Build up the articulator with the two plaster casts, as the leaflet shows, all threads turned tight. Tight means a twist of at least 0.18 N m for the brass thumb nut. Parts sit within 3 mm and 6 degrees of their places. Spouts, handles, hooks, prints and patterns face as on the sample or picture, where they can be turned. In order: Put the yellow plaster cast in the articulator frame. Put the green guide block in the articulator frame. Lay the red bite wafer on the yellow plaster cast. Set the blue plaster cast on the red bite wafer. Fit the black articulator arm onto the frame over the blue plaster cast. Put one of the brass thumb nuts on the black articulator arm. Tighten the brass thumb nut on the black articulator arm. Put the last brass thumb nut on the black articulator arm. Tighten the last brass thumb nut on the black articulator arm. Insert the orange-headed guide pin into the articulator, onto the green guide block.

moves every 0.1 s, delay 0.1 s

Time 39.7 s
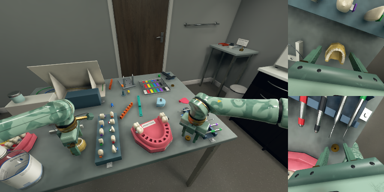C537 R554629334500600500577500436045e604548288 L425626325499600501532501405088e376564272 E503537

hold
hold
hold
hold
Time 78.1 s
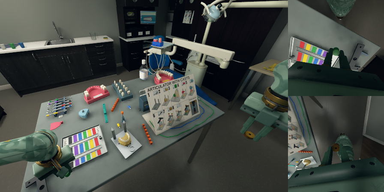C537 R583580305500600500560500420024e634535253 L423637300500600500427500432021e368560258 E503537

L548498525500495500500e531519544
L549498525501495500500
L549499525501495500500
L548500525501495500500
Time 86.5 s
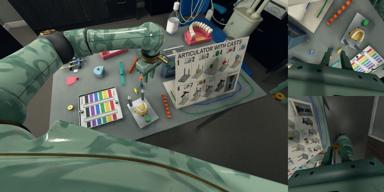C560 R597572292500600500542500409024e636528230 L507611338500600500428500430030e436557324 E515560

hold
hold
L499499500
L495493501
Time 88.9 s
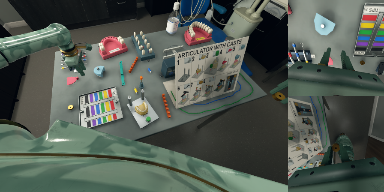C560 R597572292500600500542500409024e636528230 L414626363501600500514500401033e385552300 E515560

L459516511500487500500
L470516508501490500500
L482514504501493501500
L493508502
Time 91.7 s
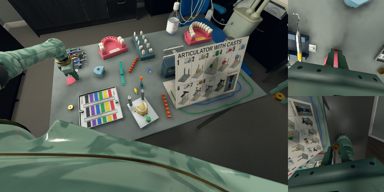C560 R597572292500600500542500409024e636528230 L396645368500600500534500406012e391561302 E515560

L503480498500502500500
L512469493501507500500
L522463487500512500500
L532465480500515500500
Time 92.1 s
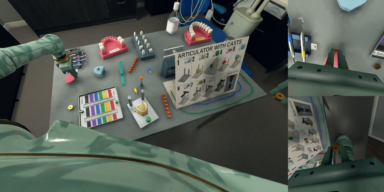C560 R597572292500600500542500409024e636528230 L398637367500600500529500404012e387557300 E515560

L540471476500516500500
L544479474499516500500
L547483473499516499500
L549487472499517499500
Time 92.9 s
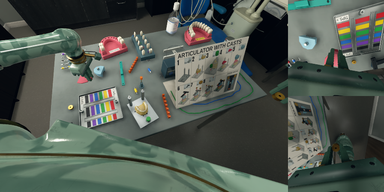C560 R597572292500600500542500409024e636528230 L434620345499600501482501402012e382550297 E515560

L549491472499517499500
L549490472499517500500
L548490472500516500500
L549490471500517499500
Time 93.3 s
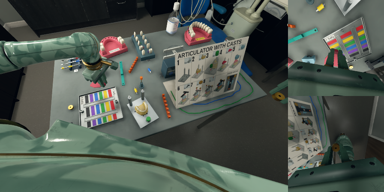C560 R597572292500600500542500409023e636528230 L455616333499600500458500409012e389553304 E515560

L548491471499517499500
L548491471499516500500
L549492472500516500500
L549495471500517500500
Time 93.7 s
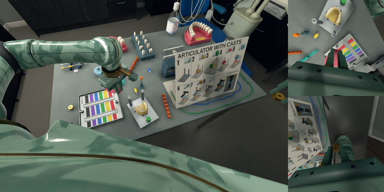C560 R597572292500600500542500409023e636528230 L476612321500600500437500422012e403556314 E515560

L548498471500517499500
L546505472500516499500
L542516474499515500500
L527531483499512500500
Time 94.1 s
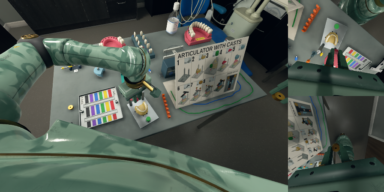C560 R597572292500600500542500409023e636528230 L496612308500600501420500440012e425559322 E515560

L512542492500507499500e510536486
L502538498500503499500e498532485
L499528500
L499515500
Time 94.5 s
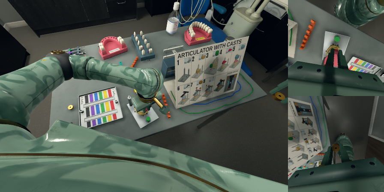C560 R597572292500600500542500409023e636528230 L504626303499600500413499450012e433571318 E515560

hold
hold
hold
hold
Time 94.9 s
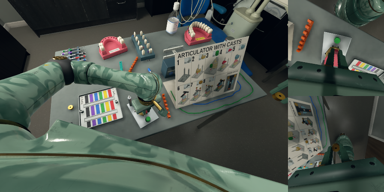C560 R597572292500600500542500409023e636528230 L504630303500600500413500450012e432574317 E515560

hold
L500500499
L501502499
L501503498
L501503499
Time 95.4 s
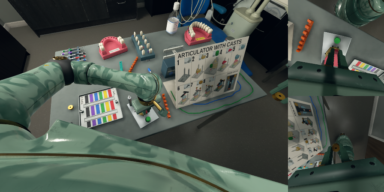C560 R597572292500600500542500409023e636528230 L504630303500600500413500450012e432574317 E515560

L501503499
L500504499
L500503499
hold
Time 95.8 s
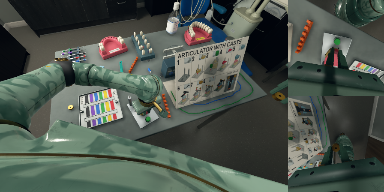C560 R597572292500600500542500409023e636528230 L504632303500600500413500450012e433575316 E515560

L499502500
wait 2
L499501500500499500509
L500500499
hold
L500499499
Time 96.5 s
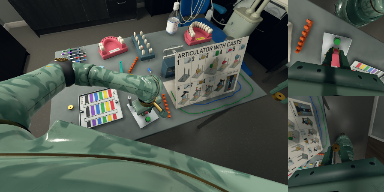C560 R597572292500600500542500409023e636528230 L504632303500600500414500450021e433575316 E515560

hold
hold
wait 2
L499490501
L497479503500499500500
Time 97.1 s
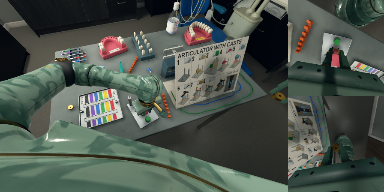C560 R597572292500600500542500409023e636528230 L504632303500600500414500450021e433575316 E515560

L491469510500496500500
L483464518500494500513
L473469527500492500500
L465479534500491500500
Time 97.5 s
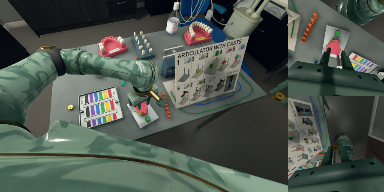C560 R597572292500600500542500409023e636528230 L499618309500600501417500444034e429566320 E515560

L461489538499491500500e459489491
L460497540499491500500e462495487
L460502540500491501500
L460505540501491501500
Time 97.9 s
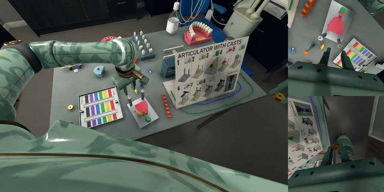C560 R597572292500600500542500409023e636528230 L483615325500600499425500433034e412560317 E515560

L460506540501491500500
L460507540500491500500
L460507539500491500500
L461506539500491500500
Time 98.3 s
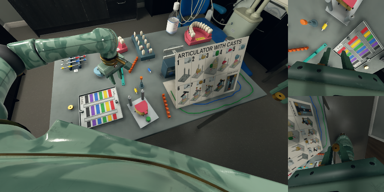C560 R597572292500600500542500409023e636528230 L466617343501600499435500424034e401558312 E515560

L460506539501491501500
L461507539501491501500
L462508539501491500500
L462509539501492500500
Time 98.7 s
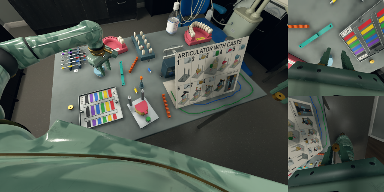C560 R597572292500600500542500409023e636528230 L449620360500600499446500416034e397557309 E515560

L463511538501492500500
L467513534500492501500
L475513525500493501500
L485512515501496500500
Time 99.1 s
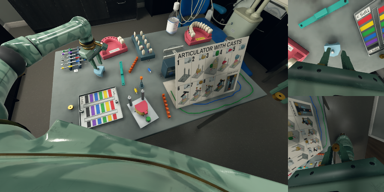C560 R597572292500600500542500409023e636528230 L434625375500600499456499410034e401559311 E515560

L494508507501498500500
hold
L501500500501500501500
hold
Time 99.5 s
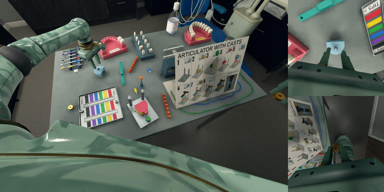C560 R597572292500600500542500409023e636528230 L431628378501600499459500409034e404560312 E515560

hold
L499504501
L498508502
L498512501
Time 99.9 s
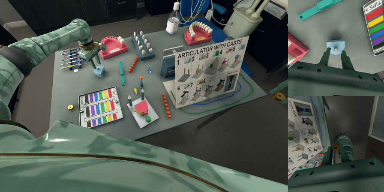C560 R597572292500600500542500409023e636528230 L431630379500600500459500409034e404561313 E515560

L499514500
L500513500
L500510500
hold
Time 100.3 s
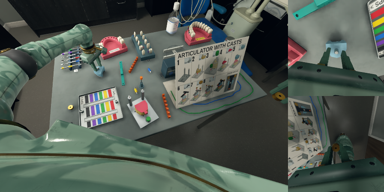C560 R597572292500600500542500409023e636528230 L430635379500600500459500409034e406563313 E515560

L500501499
hold
hold
hold
L500500500500500500475
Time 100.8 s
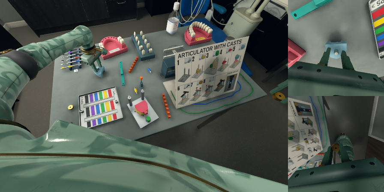C560 R597572292500600500542500409023e636528230 L430636379500600500459500409034e406564313 E515560

hold
L500499500
hold
hold
L500499500500500500495
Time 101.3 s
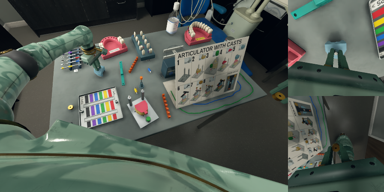C560 R597572292500600500542500409023e636528230 L430636379500600500459500409014e406564313 E515560

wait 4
L500499499
hold
hold
hold
L500494499
L500487499
L499477500
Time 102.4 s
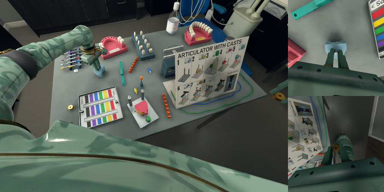C560 R597572292500600500542500409023e636528230 L430635379500600500459500409014e406563312 E515560

L500470500
L500466500
L500468499
L500475500
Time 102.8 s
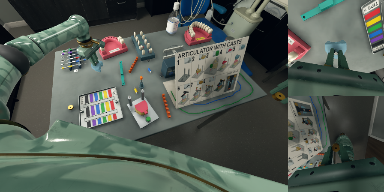C560 R597572292500600500542500409023e636528230 L430624379500600500459500409014e402559312 E515560

L500483500
L500492500
hold
hold
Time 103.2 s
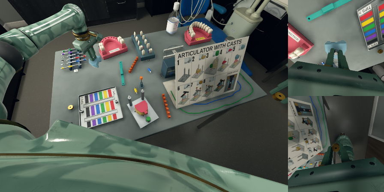C560 R597572292500600500542500409023e636528230 L430616379500600500459500409014e401555313 E515560

L500499499
hold
hold
B500499501
B500496509
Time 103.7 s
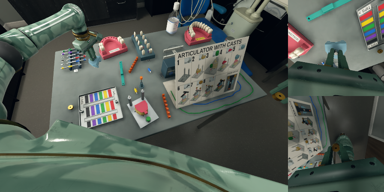C560 R597572292500600500542500409023e636528230 L430616379500600500459500409014e401555313 E515560

B501489523
B502480539
B503473552
B503468562
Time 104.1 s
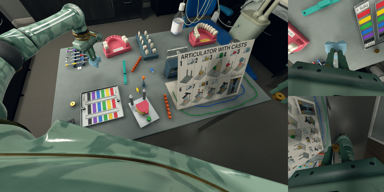C560 R597572292501600500542500409023e637528230 L430616379500600500459500409014e402555313 E515560

B504465569
B504464571
B504466568
B503470561
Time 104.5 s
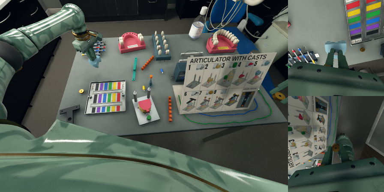C560 R597572292500600500542500409023e636528230 L430616379500600500459500409014e401555313 E515560

B502475550
B502481538
B501489521
hold
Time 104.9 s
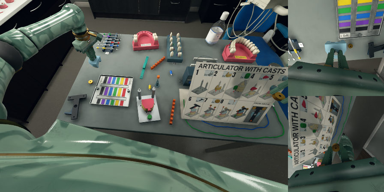C560 R597572292500600500542500409023e636528230 L430616379500600500459500409014e401555313 E515560

hold
hold
hold
hold
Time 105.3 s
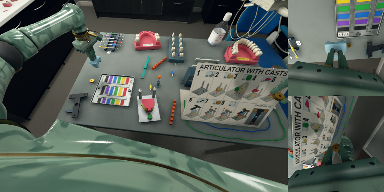C560 R597572292500600500542500409023e636528230 L430616379500600500459500409014e401555313 E515560

L503492497500499500500
L507485494500497500500
L514484488500492500500
L522487482500487500500
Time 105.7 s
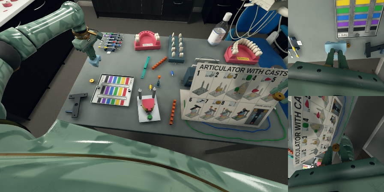C560 R597572292500600500542500409023e636528230 L432613378500600500461500408014e400554312 E515560

L526491479500483500500
L526492479500482500500
L527494478500482500500
L527495478500482500500
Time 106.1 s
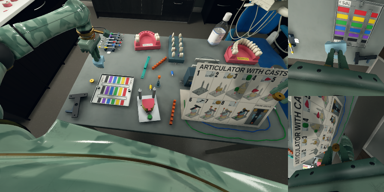C560 R597572292500600500542500409023e636528230 L442609370500600500483500401014e398552311 E515560

L528496478499481500500
L528496479499481499500
L527496479500482499500
L526497478500482500500
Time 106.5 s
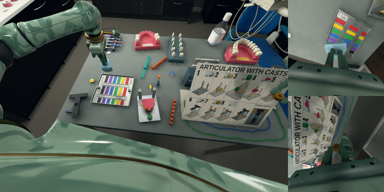C560 R597572292500600500542500409023e636528230 L453607360500600500511500401014e399551312 E515560

L527497478500482500500
L527497478500482500500
L527497478500481500500
L527497478500481500500
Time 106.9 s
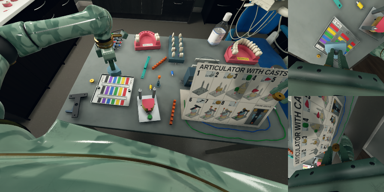C560 R597572292500600500542500409023e636528230 L465606351500600500536500407014e402550315 E515560

L527498478500482500500
L528497478500481500500
L527497479500481500500
L527497479500482499500
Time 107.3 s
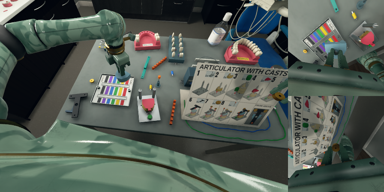C560 R597572292500600500542500409023e636528230 L477605341499600500561500421014e408548318 E515560

L527498478500482499500
L527498478500481500500
L527499478500481500500
L528499478500481500500
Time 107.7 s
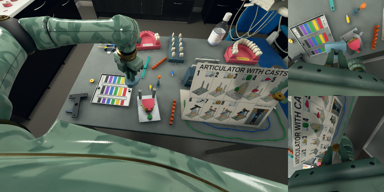C560 R597572292500600500542500409023e636528230 L488604332500600500580500440014e416546322 E515560

L527500478500482500500
L527501478501482499500
L526504478501482499500
L525508480500482500500
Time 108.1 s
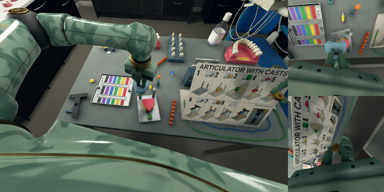C560 R597572292500600500542500409023e636528230 L500605323500600500593500464014e427544326 E515560

L516521487500488500500
L507534494500494500500e507525497
L501532498500497499500e501527495
L499523499500499499500
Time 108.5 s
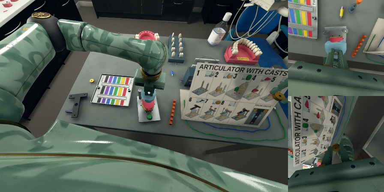C560 R597572292500600500542500409023e636528230 L507614317499600500598501482014e436549326 E515560

L499512500
hold
hold
hold
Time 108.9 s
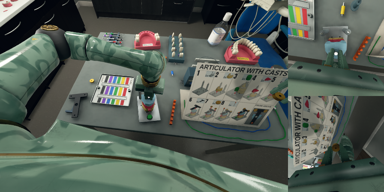C560 R597572292500600500542500409023e636528230 L507620317500600500599500483014e436554325 E515560

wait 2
L500500499
L501502498
L501503498500501500500
L500504498
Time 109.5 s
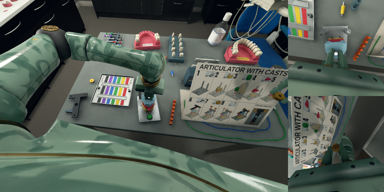C560 R597572292500600500542500409023e636528230 L507621316500600500598500483014e436554325 E515560

L500504499
L500504499
L500503500
hold
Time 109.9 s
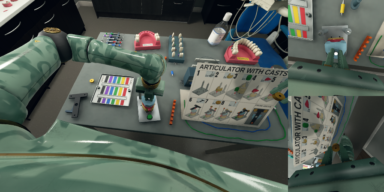C560 R597572292500600500542500409023e636528230 L508622316500600500598500482014e436556325 E515560

hold
L499500500500500500510
L499500500500500501509
hold
